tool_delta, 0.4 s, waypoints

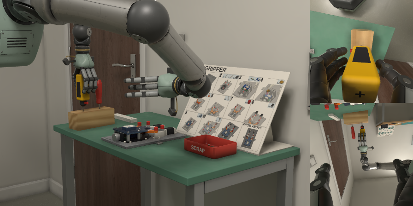R -15 191 1494, -60 10 79, -79 -1 -61, 126, tips 0 -75 145, 23 102 129, 0 74 147, -23 102 129. L -298 248 1847, -1 100 0, -68 0 73, 57, tips 0 39 144, 23 -37 146, 0 -36 146, -23 -37 146. Base. Camera 414, 0 17 99, 100 0 0

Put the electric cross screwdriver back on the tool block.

R500500500t500500500i500500500m500499500r500500500 L500500476500500500516t500509500i500491500m500491500r500491500 B500500500
